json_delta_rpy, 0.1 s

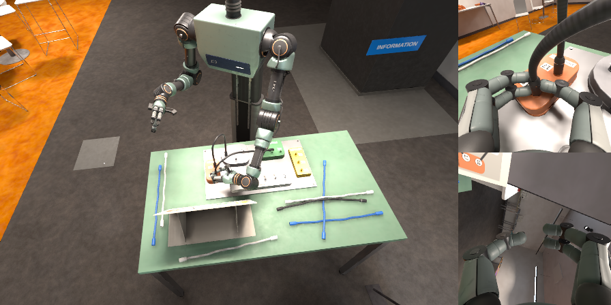R 530 -163 422, 90 44 -1, -17 36 92, 23, tips 0 -20 129, 12 19 131, -12 20 131. L 434 49 69, -12 -92 -36, -96 20 -18, 10, tips 0 15 129, 12 -13 130, -12 -11 130. Base. Camera 1054 489 1188, -54 -30 -78, -44 90 -4

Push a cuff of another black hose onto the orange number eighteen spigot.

{"left": {"position": {"x": -0.3, "y": -0.4, "z": 1.6}, "grip": 0.00}}
